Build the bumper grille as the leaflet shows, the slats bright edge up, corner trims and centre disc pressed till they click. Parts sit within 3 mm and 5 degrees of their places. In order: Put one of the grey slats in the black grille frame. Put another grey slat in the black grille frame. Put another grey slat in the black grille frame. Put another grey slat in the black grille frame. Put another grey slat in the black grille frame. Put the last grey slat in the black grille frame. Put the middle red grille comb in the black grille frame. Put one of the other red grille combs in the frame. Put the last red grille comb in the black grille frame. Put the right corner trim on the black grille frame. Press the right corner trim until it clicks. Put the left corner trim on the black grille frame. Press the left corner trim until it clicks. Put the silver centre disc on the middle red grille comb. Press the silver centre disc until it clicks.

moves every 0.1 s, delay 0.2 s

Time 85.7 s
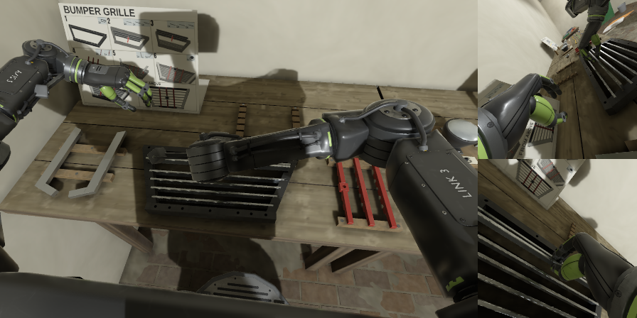C555 R483620331499600509504491600000t515536624i523550625m506550624r490543556l478542551e559564307 L428605370542591502409542493039t515480624i524426625m507426625r490460566l478461559e393565298 E506555

R501499500
R501501500500499502500
R501503500
R501504499
R500504499t503537480i495481490
R500504498
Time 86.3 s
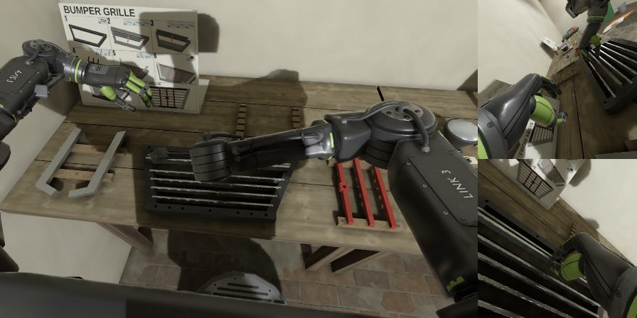C555 R483621332497600509504492600000t515536624i523550625m506550624r490543556l478542551e560565307 L428605371542591502409542493039t515480624i524426625m507426625r490460566l478461559e393565298 E506555

R501503498
Ri495482491
R501499499
hold
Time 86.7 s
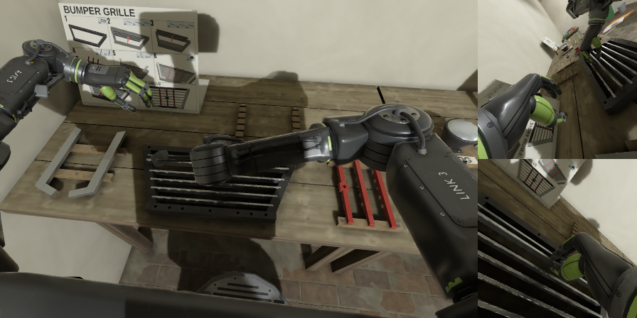C555 R483623332497600509504492600000t515536624i524550625m506550624r490543556l478542551e560566307 L428605370542591502409542493039t515480624i524426625m507426625r490460566l478461559e393565298 E506555

Ri495481490
R501501499
R500505499501500501500
R500507499t500520492i497490495m500492495
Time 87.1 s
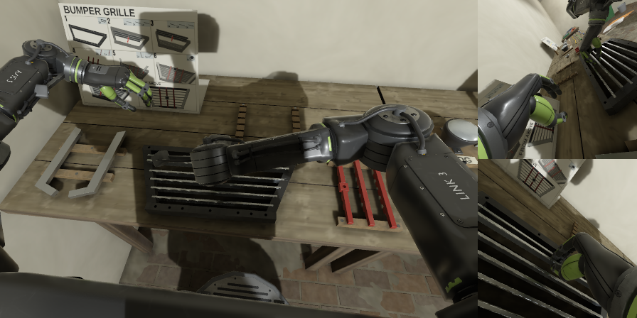C555 R483623332497600509504492600000t514536624i524550625m506550624r490543556l478542551e560566307 L428605370542591502409542493039t515480624i524426625m507426625r490460566l478461559e393565298 E506555

Rt499500500i499500500m500500501
Rt500498500i499502500m500503500
Rt500497499i499505500m500505500
Rt500496499i500511500m500509500r500499502l500499501
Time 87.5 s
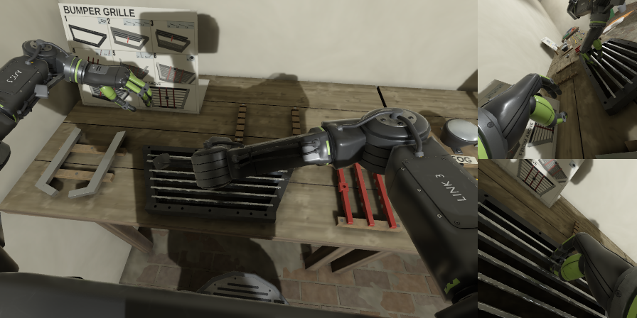C555 R482625332496599509504491599003t515533624i524551625m506551624r490543556l478542551e560567307 L428605371542591502409542493039t515480624i524426625m507426625r490460566l478461559e393565298 E506555

Rt500497500i500510500m500511501r500500504l501497503
Rt500499501i500506501m500512503r500499504l500499504
Rm500512504r500499503l500499503
Rm500511504r500497504l501499505
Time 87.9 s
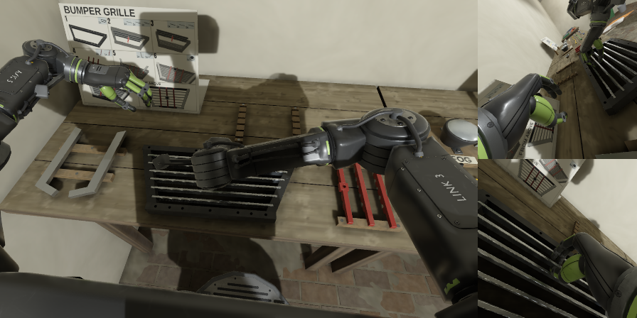C555 R482625332496599509504491599010t515532623i523559625m506555622r490542559l478540553e560567307 L428605371542591502409542493039t515480624i524426625m507426625r490460566l478461559e393565298 E506555

R502500500m500511504r500498504
Rm501511504r500499504l501500504
Rm501511505
Rt501496502m501511505
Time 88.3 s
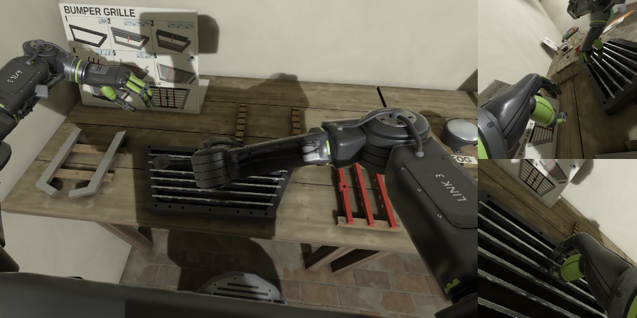C555 R482625332496599510504491599011t515534624i524561626m506559623r490540565l479539559e560567307 L428605371542591502409542493039t515480624i524426625m507426625r490460566l478461559e393565298 E506555

Rm501511505
Rt500495501m501511504
R501496501t500487500i500506499m500518503
R501487501t500485501m500519503
R501477500t500486501m500518502
R501469499m500509501
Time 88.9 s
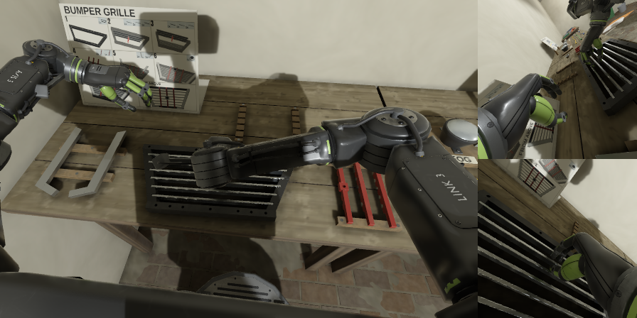C555 R482623332496599509504491599017t515532624i524564625m506565626r490540566l479539560e560566307 L428605371542591502409542493039t515480624i524426625m507426625r490460566l478461559e393565298 E506555

R507470497500497499500t500502499m500493498
R516477497500492498500t500506499m500488498
R526486497501487498500t500506499
R533495497501484498500t500504500m500495499e543487493
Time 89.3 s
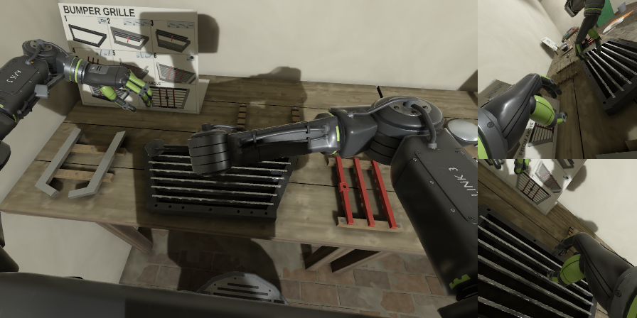C555 R483613331497600509502491600037t515520625i524567625m506577627r490540566l479539560e562561307 L428605370542591502409542493039t515480624i524426625m507426625r490460566l478461559e393565298 E506555

R537499496501482497500
R537500496501481497500
R537500496501481497500
R537500496501482497500
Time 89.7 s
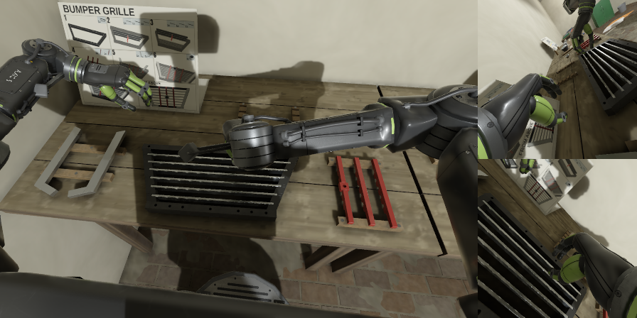C555 R498609330499599511475489596025t515527624i524567625m506567625r490540566l479539560e586555302 L428604370542591502409542493039t515480624i524426625m507426625r490460566l478461559e393565298 E506555

R537500496501482497500e544488473
R537500496501482497500e540486471
R538500495501481497500e538486468
R538500495501481496500
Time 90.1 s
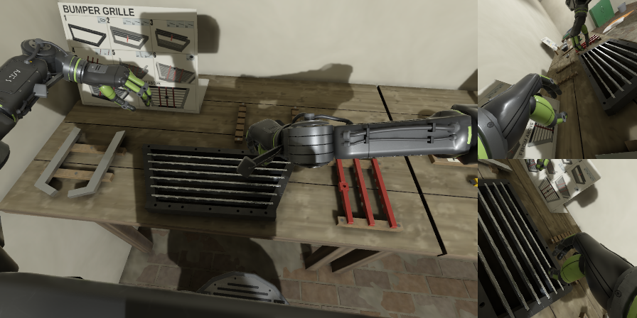C555 R512610329500599512452489587025t515527624i524567625m506567625r490540566l479539560e601552294 L428604371542591502409542493039t515480624i524426625m507426625r490460566l478461559e393565298 E506555

R537500496501482496500
R537500496501482497500
R537500496501481497500
R537500496501481497500
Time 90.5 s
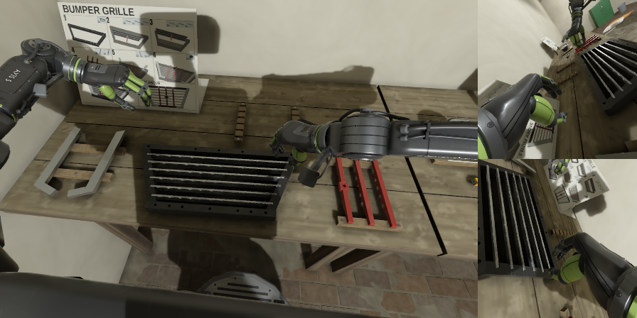C555 R528610328502599515429491569025t515527624i524567625m506567625r490540566l479539560e616545280 L428604371542591502409542493039t515480624i524426625m507426625r490460566l478461559e392565298 E506555

R537500497501482497500e513485476
R537500497501482496500
R536500496501482496500
R536501495501481497500
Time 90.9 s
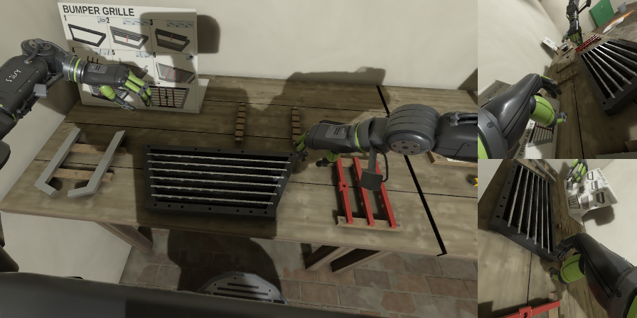C555 R545611327502599517412494547025t515527624i524567625m506567625r490540566l479539560e624540267 L428604371542591502409542493039t515480624i524426625m507426625r490460566l478461559e392565298 E506555

R534502495501481497500
R531507495501483497500
R524512496501487497500
R513518497501493498500
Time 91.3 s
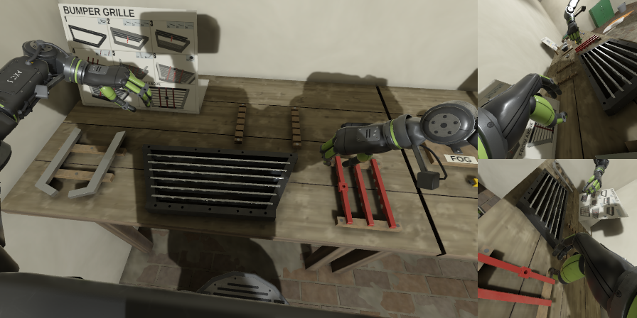C555 R560612326502598519402497521025t515527624i524567625m506567625r490540566l479539560e628543258 L428605371542591502409542493039t515480624i524426625m507426625r490460566l478461559e392566298 E506555

R504517499500497499500
R501508499
hold
hold
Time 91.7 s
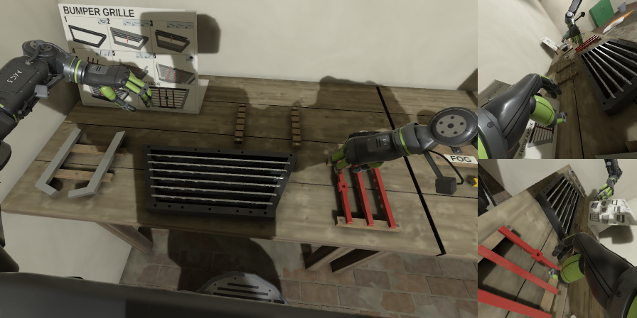C555 R567619325501598520400500508025t515527624i524567625m506567625r490540566l479539560e629546257 L428605371542591502409542493039t515480624i524426625m507426625r490460566l478461559e392565298 E506555

hold
R499504498
R497509498
R497511498e498501506 Le501500501
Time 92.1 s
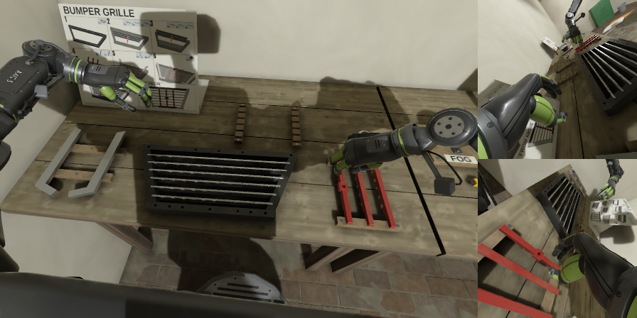C555 R567619325502598520400500508025t515527624i524567625m506567625r490540566l479539560e629546257 L428605371542591502409542493039t515480624i524426625m507426625r490460566l478461559e392565298 E506555

R498511498e499502505
R499510498e498504504
R500509498e499502504
R500505499
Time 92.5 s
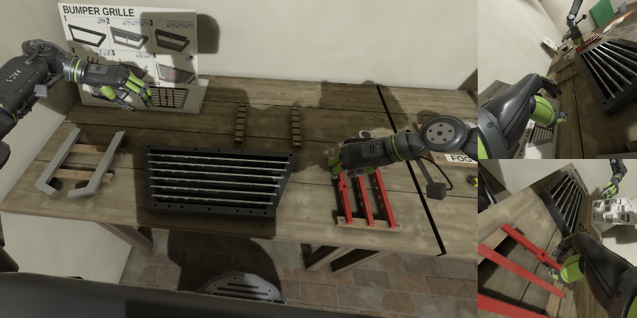C555 R566624325502598520400500508025t515527624i524567625m506567625r490540566l479539560e628547258 L428604371542591502409542493039t515480624i524426625m507426625r490460566l478461559e392565298 E506555

hold
hold
Rt500505500i500497501m500495500
hold
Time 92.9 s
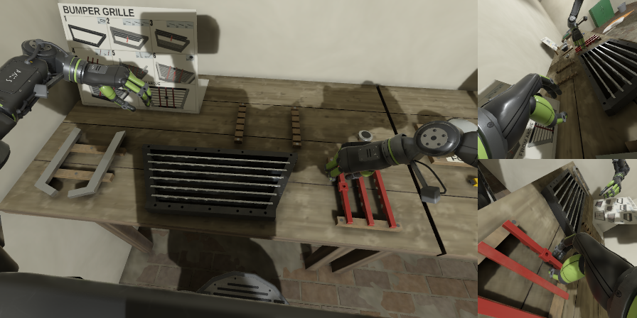C555 R566626325501598520400500508025t515527624i524567625m506567625r490540566l479539560e628548259 L428604371542591502409542493039t515480624i524426625m507426625r490460566l478461559e392565298 E506555

Ri500496500m500495500
Rt500505500i500494500m500495500
Ri500494500m500495500
Rt499505500i500494500m500495500
